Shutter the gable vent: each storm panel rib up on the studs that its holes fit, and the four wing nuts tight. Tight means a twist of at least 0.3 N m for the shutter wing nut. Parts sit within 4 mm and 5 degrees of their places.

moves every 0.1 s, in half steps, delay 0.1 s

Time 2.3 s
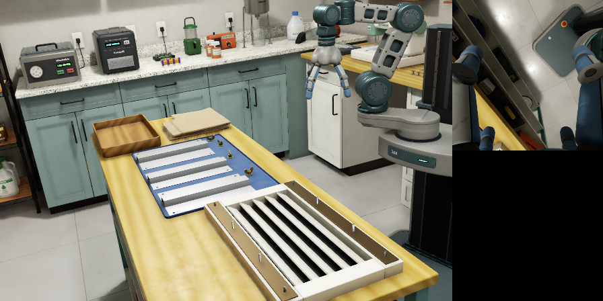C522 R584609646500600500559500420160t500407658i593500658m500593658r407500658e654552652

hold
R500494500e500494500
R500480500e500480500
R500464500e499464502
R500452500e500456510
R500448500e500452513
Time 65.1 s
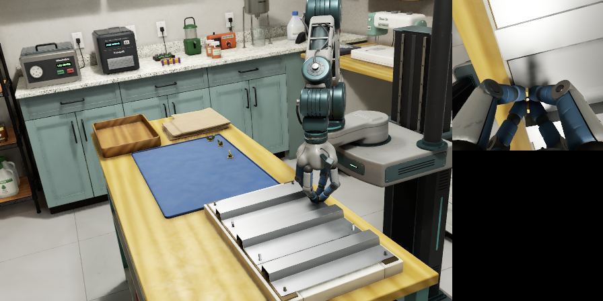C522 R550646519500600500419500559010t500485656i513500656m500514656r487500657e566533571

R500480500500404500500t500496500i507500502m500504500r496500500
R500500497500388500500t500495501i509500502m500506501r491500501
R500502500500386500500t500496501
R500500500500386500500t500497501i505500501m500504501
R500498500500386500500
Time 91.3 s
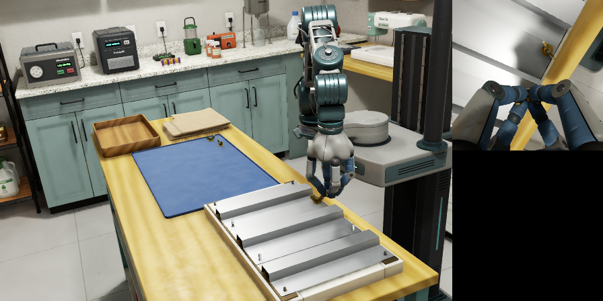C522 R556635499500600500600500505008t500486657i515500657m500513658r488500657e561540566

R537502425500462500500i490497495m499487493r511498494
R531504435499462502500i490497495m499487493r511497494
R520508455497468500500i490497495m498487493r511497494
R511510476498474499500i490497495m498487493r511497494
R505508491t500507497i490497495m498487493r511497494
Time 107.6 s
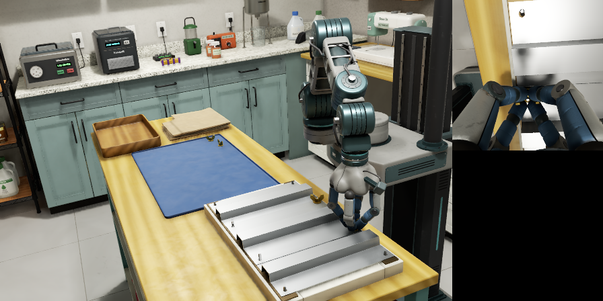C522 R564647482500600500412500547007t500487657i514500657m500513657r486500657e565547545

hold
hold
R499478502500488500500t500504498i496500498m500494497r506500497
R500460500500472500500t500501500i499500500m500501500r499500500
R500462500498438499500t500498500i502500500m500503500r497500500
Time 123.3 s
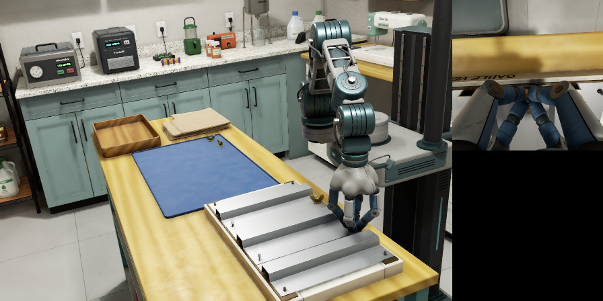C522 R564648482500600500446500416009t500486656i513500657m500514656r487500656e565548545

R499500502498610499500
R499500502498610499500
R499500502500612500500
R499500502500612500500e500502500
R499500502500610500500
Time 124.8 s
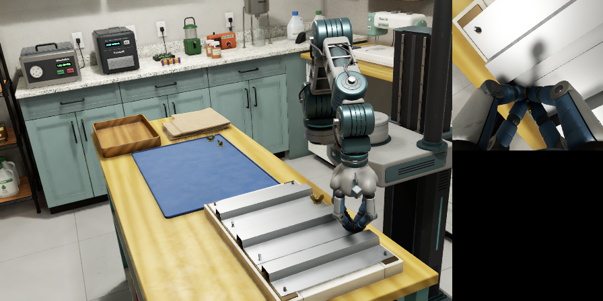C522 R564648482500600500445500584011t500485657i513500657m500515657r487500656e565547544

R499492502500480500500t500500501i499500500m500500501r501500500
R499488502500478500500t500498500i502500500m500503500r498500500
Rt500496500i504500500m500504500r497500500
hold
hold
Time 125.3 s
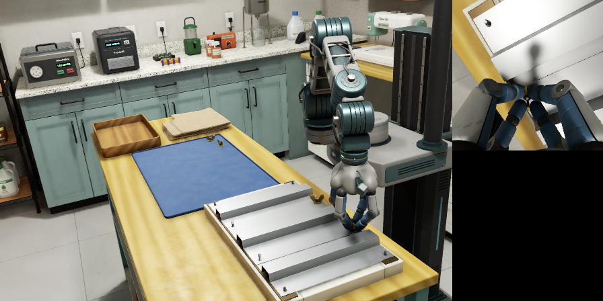C522 R564646482500600500435500576017t500482657i515500657m500518657r485500656e565546545

R501500498500500500500
R503498500t500498500i502500500m500501500r498500500
R502480501
R498460506500498500500i503500500m500502500r497500500
R484452533500488500500i503500500m500502501r497500501
R469460568500476500500r497500501
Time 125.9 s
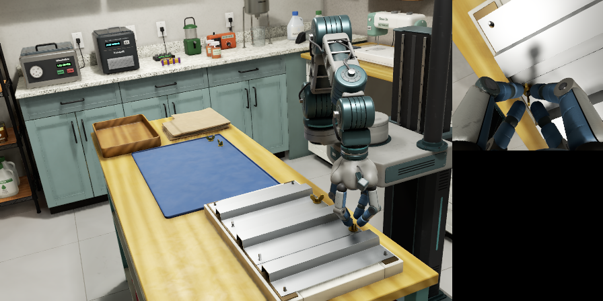C522 R564642482500600500435500576022t500479657i519500657m500520657r482500656e565545547

R458476594500468500500
R452490605500466500500
R451498607501464498500r499500500
R451500607503464500500
R451500607503466500500
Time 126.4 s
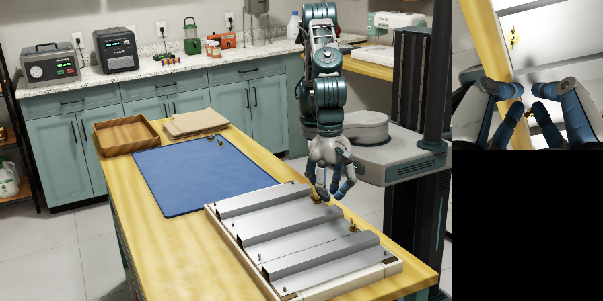C522 R554637505500600499417501556024t500479657i521500657m500521658r479500657e561538569

R453500608502466501500
R451500607500466500500
R451500607501466498500
R451500607503466500500
R451500607502464501500
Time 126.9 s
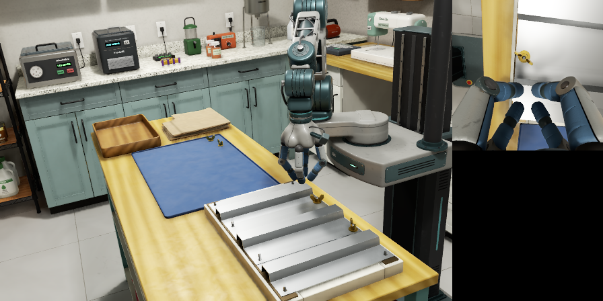C522 R541637533500600499404500527024t500479657i521500657m500521658r479500657e561534592

R451500607502464501500
R450500608501466498500
R451500607501466498500
R453500608502466501500
R451500607502464501500
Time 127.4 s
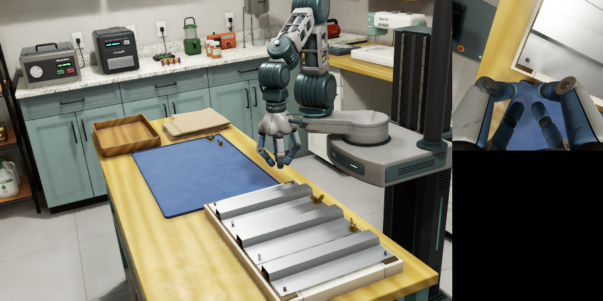C522 R528637561501600499400501496024t500479657i521500657m500521658r479500657e565533610

R451500607502464501500
R451500607502464501500
R451500607502466501500e503504535
R451500607502466501500
R453500608500464500500
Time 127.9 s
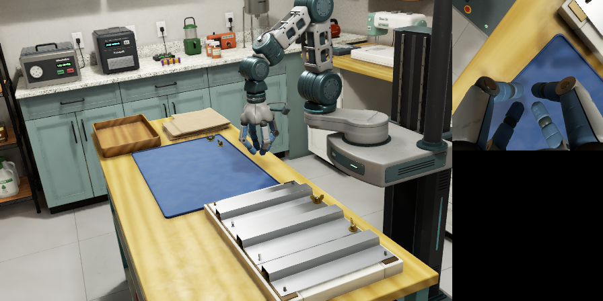C522 R515637590500600500406500465024t500479657i521500657m500521658r479500657e568533621

R451498607500464500500
R451500607502466501500
R451500607502466501500
R452500605502464501500
R450500605502464501500
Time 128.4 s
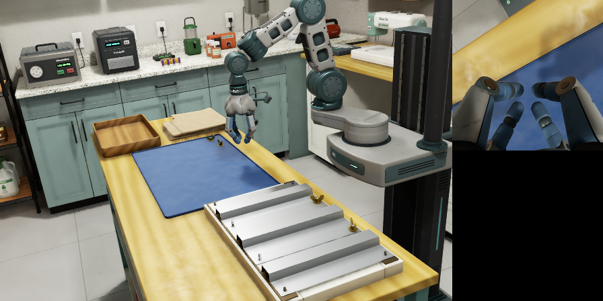C522 R502637618501600499422500438024t500479657i521500657m500521658r479500657e564535628

R451500607502466501500
R451500607502466501500
R452502605502464501500
R452510602502464501500
R454520596502466501500
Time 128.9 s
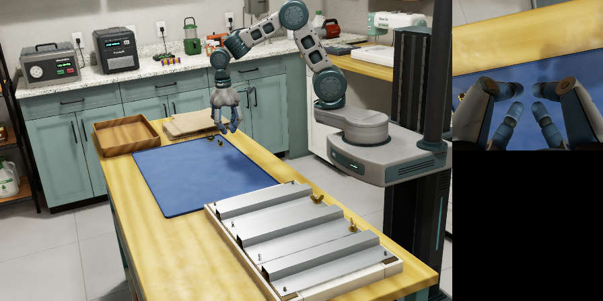C522 R489637646501600499445500416024t500479657i521500657m500521658r479500657e553540637

R464536574502466501500
R477548548502466501500
R488544521502472501500e482526519
R495532506502480501500
R501516498
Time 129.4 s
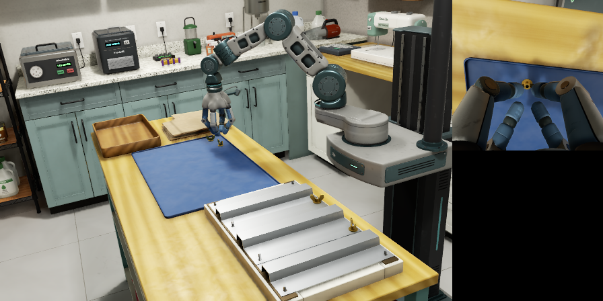C522 R482646663501600500472500404024t500479657i521500657m500521658r479500657e543549645

R500506497500496503500
hold
hold
hold
hold
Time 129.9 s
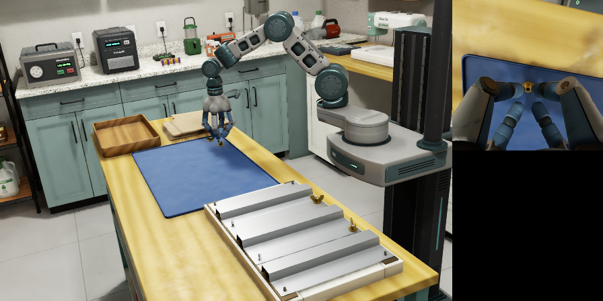C522 R482648663500600500477500403024t500479657i521500657m500521658r479500657e543549646

R498498499
hold
hold
hold
R501514498m500499500
R500528497500502500500t500503499i495500498m500494498r505500498
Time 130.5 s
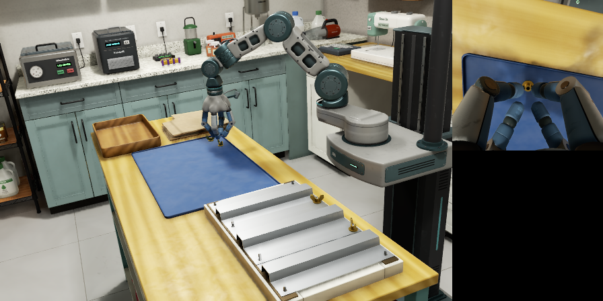C522 R481648663500600500477500403024t500479657i521500657m500521658r479500657e543549646

R498534499t500500501i501500500m500499500r499500500
R500530500t500503499i496500498m500495498r504500498
R500524500t500503500i498500501m500497500r502500501
R501518498t500505500m500496501
R500512500r502500501
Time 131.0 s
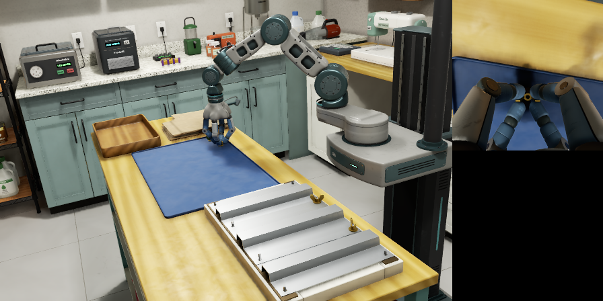C522 R481656663500600500476500403015t500482657i518500656m500516656r482500656e540552646

Rt500504501i497500501m500497501r504500501
Rt500505500i496500500m500495500r504500500
Rt500500499i495500500m500500499r505500500
Rt500499499i497500500m500500499r501500500
Rt500505498i495500498m500493497r505500498
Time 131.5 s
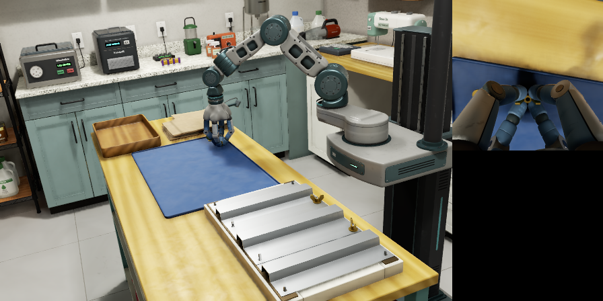C522 R481656663500600500476500403011t500485658i515500658m500515658r485500658e540552646

Rt500509497i492500495m500488495r509500495
Rt500511496i487500493m500485493r513500493
hold
R500488500
R500468500
R501442496500494500500i489500494
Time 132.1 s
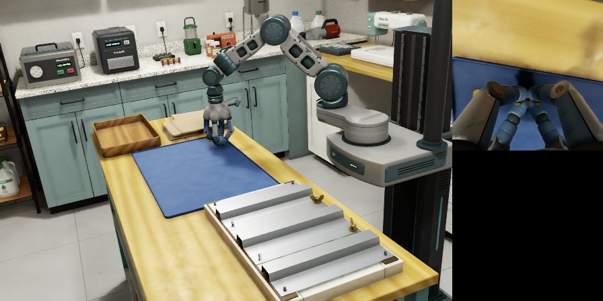C522 R481655663500600500476500403008t500487658i514500657m500514658r486500657e540552646

R502416488501482498500
R500410464501474498500
R503426431500472500500
R505454404500470500500
R506480390498470499500
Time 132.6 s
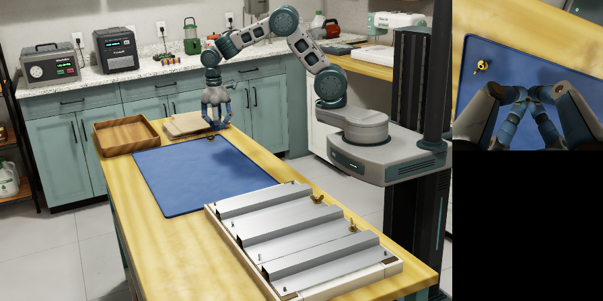C522 R482636653499600500494500400008t500487658i514500657m500514658r486500657e547545641

R507496385498472499500
R508502384498472499500
R508500384500472500500
R506500383500472500500e500500459
R507500385500472500500
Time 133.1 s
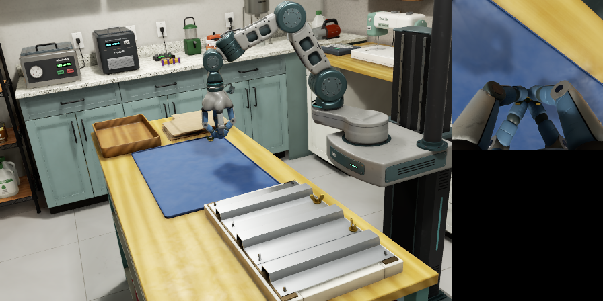C522 R484635623499600500520500402008t500487658i514500657m500514658r486500657e550540629

R508500387498472499500
R505500384498470499500
R505500384500470500500t500509495i489501494m500485492r511501494
R507500385500472500500
R508500384500472500500
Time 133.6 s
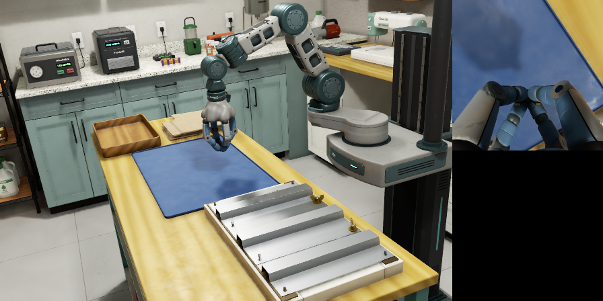C522 R485635593500600501545501411008t500487657i514500657m500514658r486500657e548541617

R505500384498472499500
R505500384498472499500
R507500385500472500500i490501495r510501495
R508500384499472502500
R508500384499472502500
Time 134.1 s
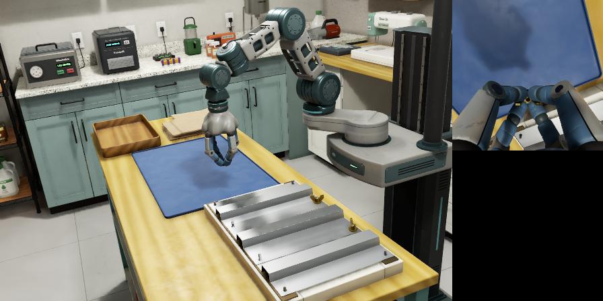C522 R487635562500600501566500425008t500487657i514500657m500514658r487500657e543542602

R507500385500472500500e480526435
R507500385500472500500e478530431
R507500385498470499500e480524428
R505500384497470500500e481522424
R505502384499472502500e484530421
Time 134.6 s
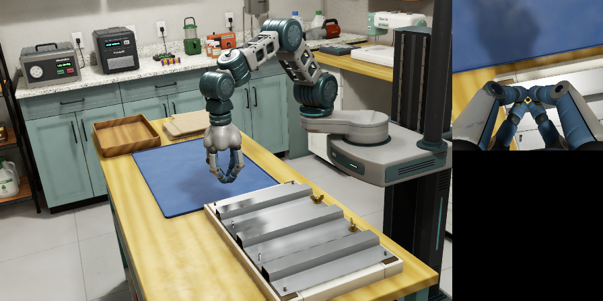C522 R489635532500600500584500445008t500487657i514500657m500514658r487500657e537548583

R507500388499472502500i490501495r510501495e485530416
R509500389500472500500i490501495r510501495e487532416
R507500398500472500500i490501495r510501495
R504502414499472502500t500510495i490501495r510501495
R503506438499474502500i490502495r510502495
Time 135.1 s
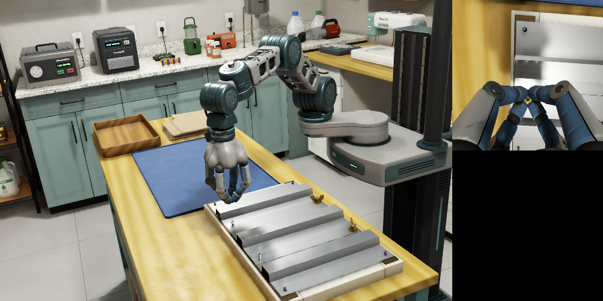C522 R491635503500600501595500468008t500487657i514500657m500514658r487500657e534556562

R501512463499478502500i490502495m501484491r510502495
R501510483499486502500i490502495m501484491r510502495
R499504494i490502495m501484491r510502495
R500500500498498499500i490502495m501484491r509502495
R500500500i491502495m501484491r509502495
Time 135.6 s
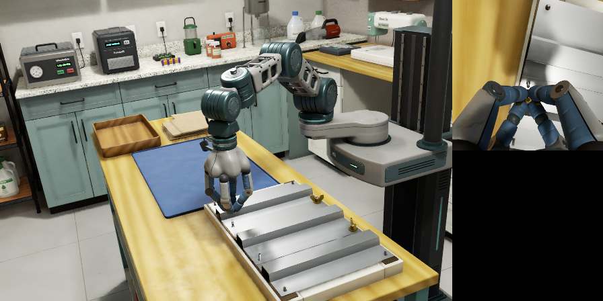C522 R491637496500600500598500482008t500487657i514500657m500514658r487500657e533560554

R499500502500500500500i491502495m501484491r509502495
Ri491502495m501484491r509502495
Ri490502496r509502496
Ri490502496r509502496
Ri490502496r509502496
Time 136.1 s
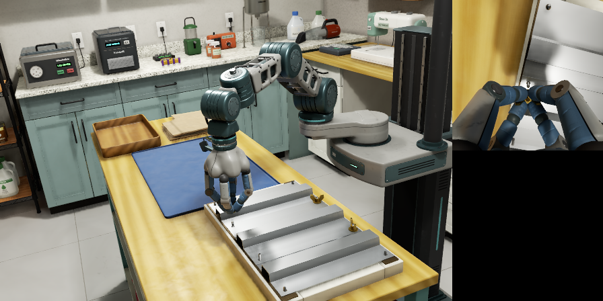C522 R491637496500600500598500482008t500487657i514500657m500513658r486500657e533560554

Ri490502495m501484491r509502495
R502500501i490502495r509502496
Ri490502495r509502496
Ri490502495m501484491r509502496
Ri491502495m501484491r509502495
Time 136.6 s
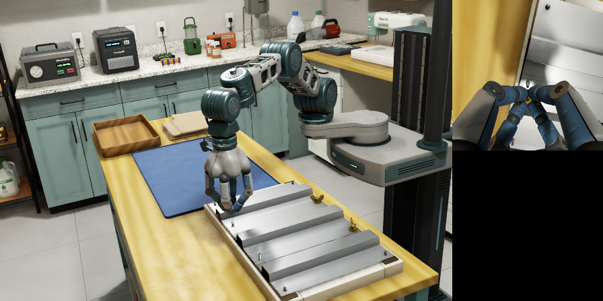C522 R491637496500600500598500482008t500487657i514500658m500514658r486500657e533560554

Ri491502495m501484491r509502495
Ri491502495m501484491r509502495
R500506500i490502495m501484491r509502496
R500516500i490502495m501484491r509502496
R500524500i491502495m501484491r509502496
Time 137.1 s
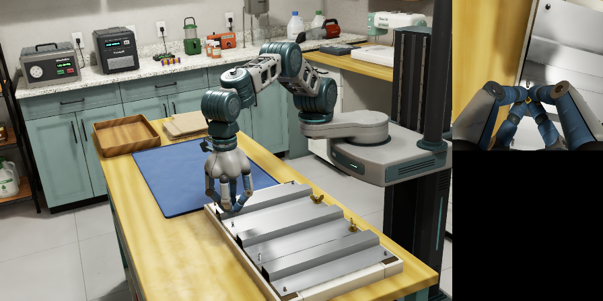C522 R491638496500600500598500482008t500487657i514500657m500513658r486500657e533560554

R500526500i491502495m501484491r509502496
R500522500i491502495m501484491r509502496
R500518500i491502496m501484491r509502496
R500512500i491502496m501484491r509502496
R500510500i491502496m501484491r509502496
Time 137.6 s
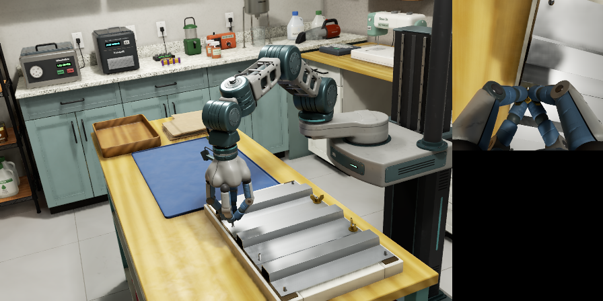C522 R491643496500600500598500482008t500487657i514500657m500513658r486500658e532562553

R500510500i491502496m501484491r509502496
R500512500i491502495m501484491r508502495
R500512500i491502495m501484491r508502495
R500510500i491502495m501484490r508502495
R500508500i491502496m501484491r508502496
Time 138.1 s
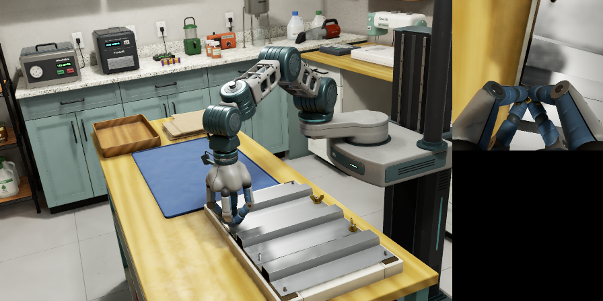C522 R491646496500600500598500482008t500487657i514500657m500513658r486500657e532563553

R500506500i491502496m501484491r508502496
Ri491502495m501484491r508502496
R500502500i491502495m501484491r508502496
Ri491502495m501484491r508502496
Ri491502495m501484491r508502496
Ri491502496m501484491r508502496
R500502500500524500500i491502496m501484491r508502496
R500502500500568500500i491502496m501484491r508502496
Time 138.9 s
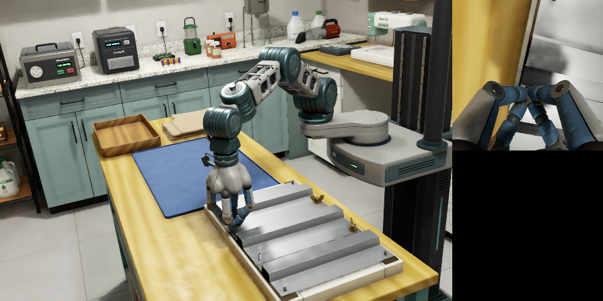C522 R491647496500600500598500482008t500487657i514500657m500513657r486500657e532563553

R500502500500600500500i491502495m501484491r508502496e502500501
R500502500500610500500i491502495m501484491r508502496
R500502500500612500500i491502495m501484491r508502496
R500502500500614500500i491502496m501483491r508502496
R500502500500612500500i491502496m501484491r508502496
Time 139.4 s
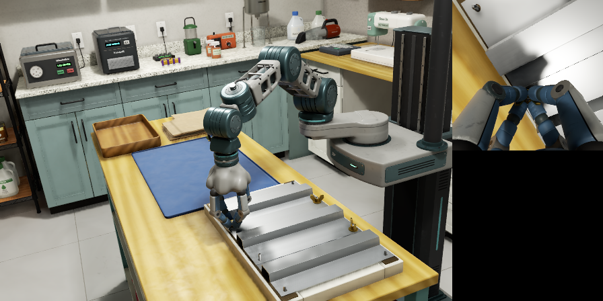C522 R491647496500600500554500416007t500487657i514500657m500513657r486500657e532562552

R500502500498612499500i491502496m501484491r508502496
R500502500498612499500i491502496m501483491r508502497
R500502500500612500500i491502496m501483491r508502497e500500497
R500502500501612498500i491502496m501483491r508502497
R500502500500614500500i491502496m501483491r508502496
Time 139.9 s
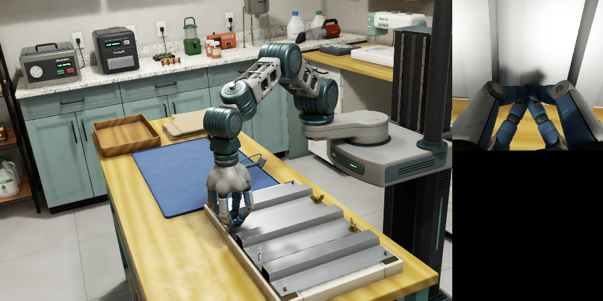C522 R491647496500600500457500410007t500487657i514500657m500513657r486500657e532561552

R500502500500614500500i491502496m501483491r508502496
R500502500500612500500i491502496m501483491r508502496
R500502500498612499500i491502496m501483491r508502496
R500502500500612500500i491502496m501483491r508502496
R500502500500612500500i491502496m502483491r508502496e501498498
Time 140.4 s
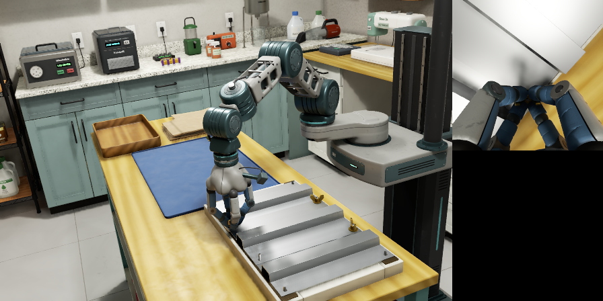C522 R491647496500600500401500489007t500487657i514500657m500513657r486500658e533559551

R498502499500612500500i490502495m502483491r508502496
R500502500500612500500i491502496m502483491r508502496
R500504500500614500500i491502496m502483491r508502496
R500502500499614502500i491502496m502483491r508502496
R500502500500612500500i491502495m502483491r508502496
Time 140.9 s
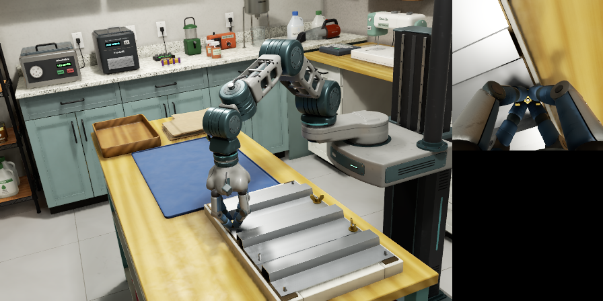C522 R491647496500600500438500579007t500487657i514500658m500513658r486500657e533557549

R500504500500612500500i491502495m502483491r508502496e500498497
R500502500500612500500i491502495m502483491r508502496
R499502502500588500500i491502496m502483491r508502496
R500502500500546500500i491502496m502483491r508502496
R500502500i491502496m502483491r508502496
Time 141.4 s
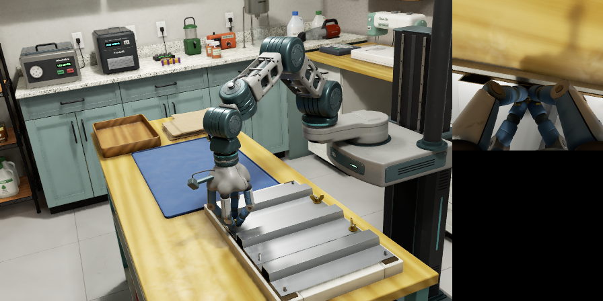C522 R491647496500600500529500596007t500487657i514500657m500513658r486500657e534556548

Ri490502495m502483490r508502496
Ri490502495m502483490r508502496
R499498502t500508496i493502496m501487493r506502497
R499476502500488500500t500503499i498501499m500496498r502501499
R499454502500472500500t500499500i501500500m500501500r499500500
R500454500500438500500t500497500i503500500m500503500r497500500
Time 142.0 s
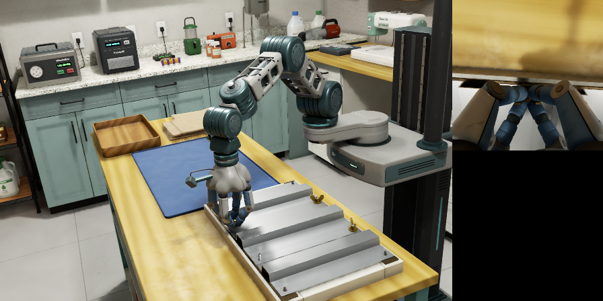C522 R491647496500600500532500595008t500486658i515500658m500514658r486500658e534555549

R500476500500406500500t500495500i506500500m500505500r495500500
R498500499500388500500t500493500i506500500m500507500r494500500
R498502499500386500500
R502500501500386500500r497500500e495512506
R502500501500386500500
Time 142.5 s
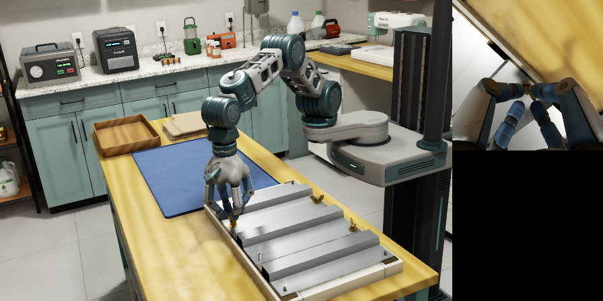C522 R491641496500600500454500589020t500480657i520500657m500520658r481500657e534555550

R500500500500384500500
R500500500500384500500
R500500500500386500500
R499500502500386500500
R500500500500386500500
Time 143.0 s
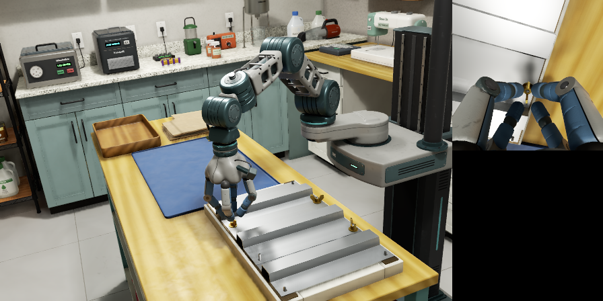C522 R491641496500600500400500505023t500479657i521500657m500521657r479500658e534557552

R501500498500386500500e496512505
R500500500500386500500
R499500502500386500500
R500500500500386500500
R501500498500386500500
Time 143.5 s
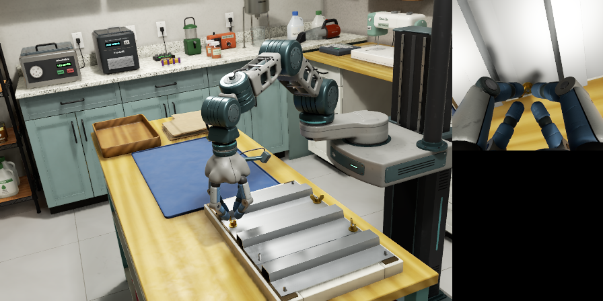C522 R491641496500600500444500417023t500479657i521500657m500521657r479500658e533559553

R500500500500386500500
R500500500502386501500
R500500500502386501500e500512503
R502500501500386500500
R499500502500386500500
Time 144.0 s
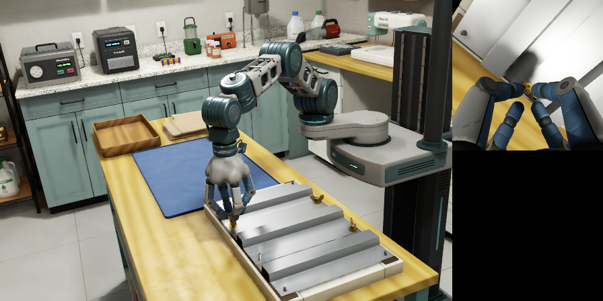C522 R491641496500600500543500410023t500479657i521500657m500521657r479500658e533560553

R500504500500390500500
R501522498500416500500
R500540500500454500500t500505500i495500500m500495500r505500500
R499532502500518500500
R500512500500576500500t500505500i495500500m500495500r505500500
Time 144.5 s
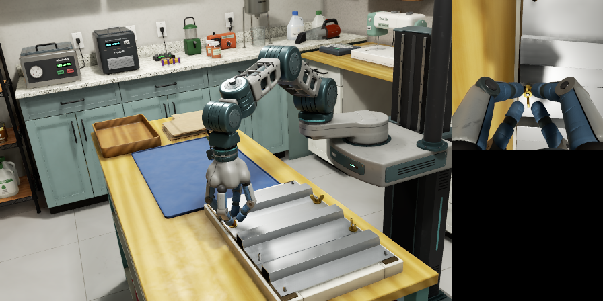C522 R491645496500600500595500468022t500480657i520500657m500520657r480500658e532563553

R500500500499604502500t500505500i495500500r506500500e500500500
R500500500500610500500t500500499i495500500m500500499r505500500
R500500500500612500500i495500500r506500500
R500500500500612500500t500503498i497500498m500495498r503500498
R500500500500610500500t500508498i493500496m500490497r507500496
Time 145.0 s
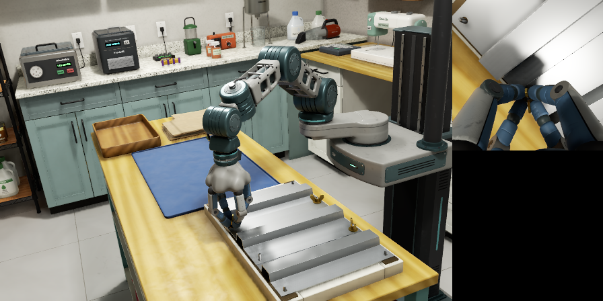C522 R491647496500600500539500408016t500483657i514500658m500518658r486500659e532562553

R500500500500610500500t500511496i489500493m500486494r512500492
R500500500500610500500i488500493r513500493
R500500500500610500500i488500493m500488494e500500500
R500500500500610500500
R500500500500612500500
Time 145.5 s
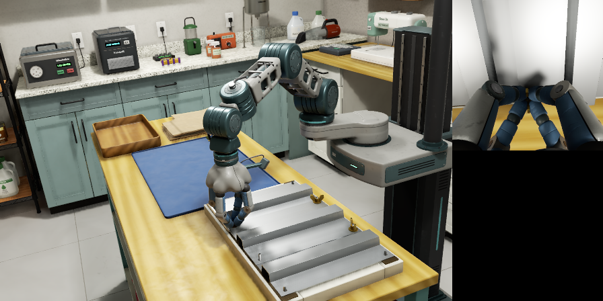C522 R491647496500600500444500417010t500486657i513500657m500515657r487500657e532561552

R498500499500612500500t500507497
R498500499500610500500
R500500500499610502500
R500500500499610502500
R500500500500610500500e500498500
